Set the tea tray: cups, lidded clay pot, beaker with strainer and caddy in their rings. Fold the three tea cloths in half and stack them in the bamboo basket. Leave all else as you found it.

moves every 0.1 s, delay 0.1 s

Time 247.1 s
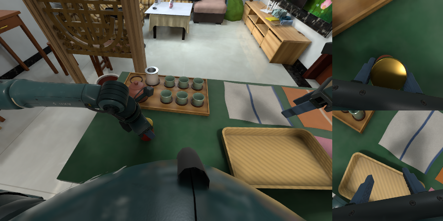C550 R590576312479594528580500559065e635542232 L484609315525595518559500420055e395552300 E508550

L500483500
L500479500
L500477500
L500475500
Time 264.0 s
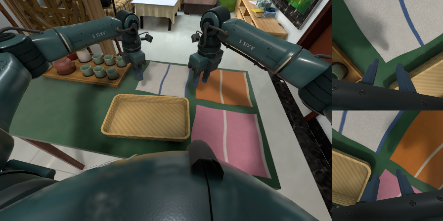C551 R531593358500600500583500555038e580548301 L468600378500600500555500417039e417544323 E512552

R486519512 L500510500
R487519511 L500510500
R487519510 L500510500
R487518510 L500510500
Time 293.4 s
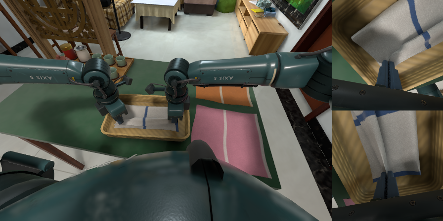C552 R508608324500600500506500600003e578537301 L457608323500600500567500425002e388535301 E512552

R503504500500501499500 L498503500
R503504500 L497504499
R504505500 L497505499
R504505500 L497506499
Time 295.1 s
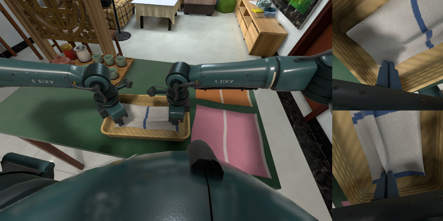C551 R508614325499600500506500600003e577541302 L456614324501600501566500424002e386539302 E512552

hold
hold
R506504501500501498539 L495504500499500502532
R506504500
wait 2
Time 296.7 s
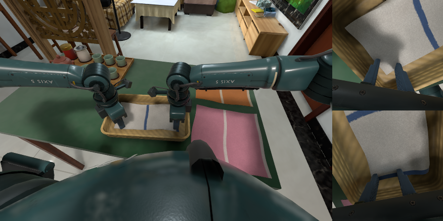C552 R510611323501600500507500600041e579538301 L455611323499600500566501425034e387536300 E512552

hold
R500503498 L500503500
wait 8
R500501499 L500500500
R500498499 L500498500
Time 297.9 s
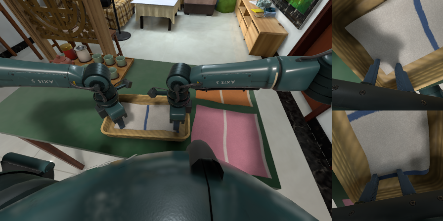C552 R510611323501600500507500600041e579538301 L455611323499600500566501425034e387536300 E512552

R500493499 L500493500
R500488499500499500500 L500487500
R500484500 L500482500
R500481501 L500480500
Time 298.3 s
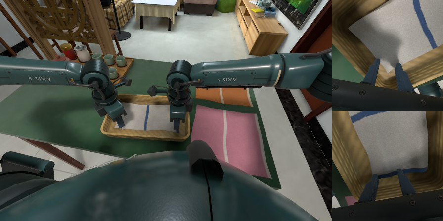C552 R510607322501600500506500600042e580535300 L455607323499600500566501425034e387534299 E512552

R500480501 L502480500
R503479501500500501500 L504479502500501499500e501490500
R511481504 L513482507500504499500
R521485508500501500500 L522486512500507500500
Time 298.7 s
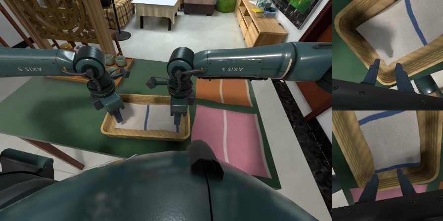C552 R511599322501600500506500600042e581532300 L456599323500600500565500424034e386532299 E512552

R529492511 L530492516500510500500
R534497513500502500500e524495490 L534497518500511500500
R536500513 L535500518500512500500
R537500514500502500500 L535500518500512500500
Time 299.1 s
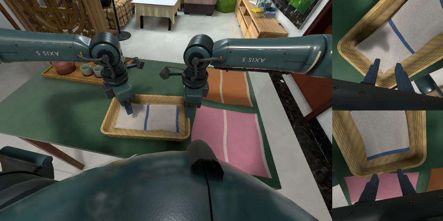C552 R524595327500600500508500600042e592529295 L469595330500600500553500415034e400528312 E512552

R537501514499502500500 L536500519500513500500
R536500514499502500500 L536500519500512500500
R536500514500502500500 L535500519501512499500
R537500514 L535500519501512499500
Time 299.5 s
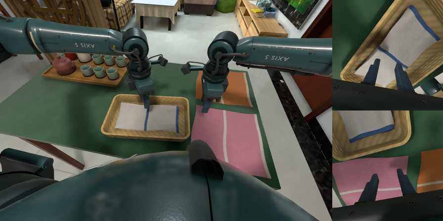C551 R536598334500600499511501599042e598533292 L482598338499600499539500408034e411531320 E512552

R537500513500502499500 L535500519500512499500
R537501513 L536500519500513500500
R536500514500502500500 L535499519501513500500
R537500514500502500500 L536499519501512500500
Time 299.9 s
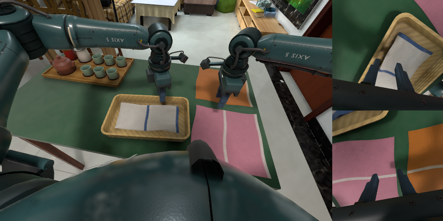C551 R552598340500600499513500599042e605534288 L497598346499600499521499402034e426532326 E512552

R537500514500502500500 L536500519501512499500
R536500513 L535500518500512499500
R536499513500502499500 L535499518500512499500
R536500514 L535500519501512500500
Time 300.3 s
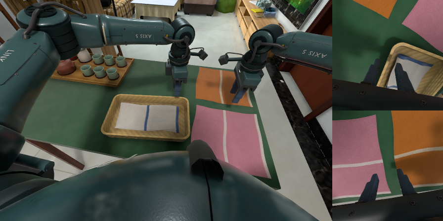C551 R569598346500600499516501599042e610535283 L514598355500600499501499400034e447535328 E512552

R535501514500502500500 L534501519501512500500
R534503513500502500500 L534502519501511500500
R529509511 L529507517501509499500
R522515510 L523514514501506499500
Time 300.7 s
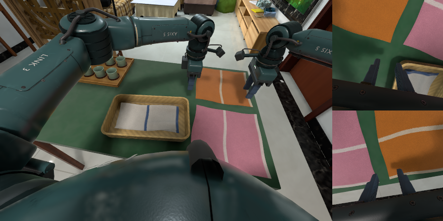C551 R584599352500600499519501598042e611536283 L528599363499600499484499401034e465538326 E512552

R515518509 L516518511
R511518507 L512519508501501500500
R509517505 L509518506
R507515505 L507515505
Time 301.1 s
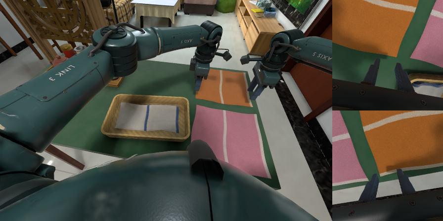C551 R590605355500600499519501598042e609540284 L534605366500600499480499402034e474542323 E512552

R505511504 L505511504
R503506502 L503507502
R501503501 L502503501
R500501500
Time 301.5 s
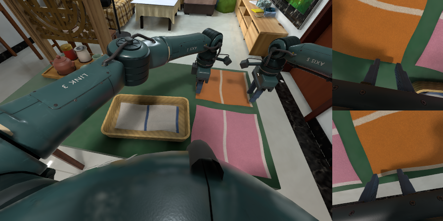C551 R592610357500600499519501598042e608542285 L537610368500600500480500402034e480546320 E512552

L500500501
hold
hold
R500501500 L500501500500500500508
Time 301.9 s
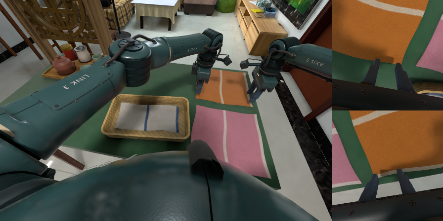C551 R592611357501600499519501598042e608542285 L537610368500600500480500402034e480546320 E512552

R500502500501501500500 L501502500
R500504500 L501504499
R500506500 L502506499
R499507500 L502508500
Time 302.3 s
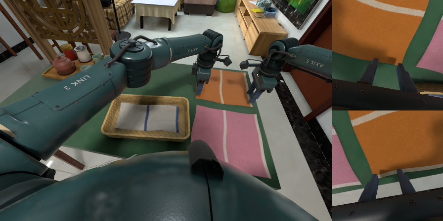C551 R592611357500600500520500598042e609543285 L537611368500600500480500402042e481546319 E512552

R499507500500501501500 L503508499
R500506500 L502507499
R500505500 L500505500
R500504500 L500504500
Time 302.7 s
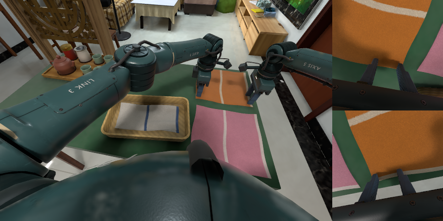C551 R592614357500600500521500598042e608544285 L538615368500600500480500402042e483548318 E512552

R500503500 L500503500
R500502500 L500503500
R500502500
hold
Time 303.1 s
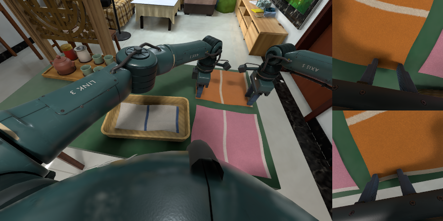C551 R592615357500600500521500598042e608545285 L538616368500600500480500402042e484549318 E512552

hold
hold
L500501500
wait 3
R500502500500500500497 L500501500500500500497
hold
R500502500500500500497 L500501501500500500497
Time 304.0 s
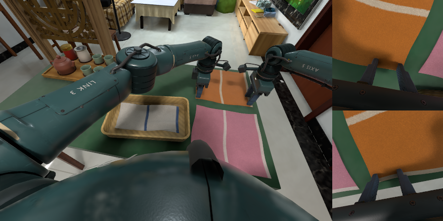C551 R592615357500600501521500598039e608545285 L538616368500600500480500402040e483549318 E512552

hold
R500502499500500500497 L500501500500500500497
hold
R500502500500500500497 L500501500500500500497
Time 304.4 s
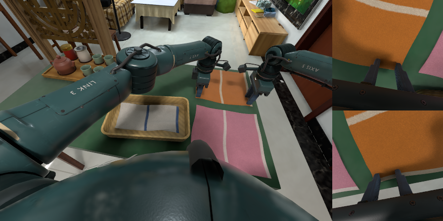C551 R592615357500600501521499598034e608545285 L538616368500600500480500402034e483549318 E512552

hold
R500502500499500500497 L500501501500500500497
hold
R500502500500500500497 L501501500500500500497
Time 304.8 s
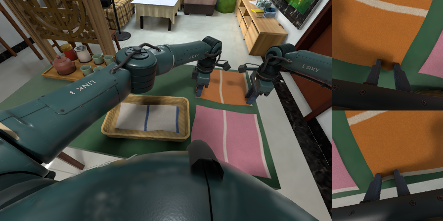C551 R592615357500600500521500598028e608545285 L538616368500600500480500402028e483549318 E512552

hold
R500502500500500500497 L500501500500500500497
hold
R500502500500500500497 L500501501500500500497
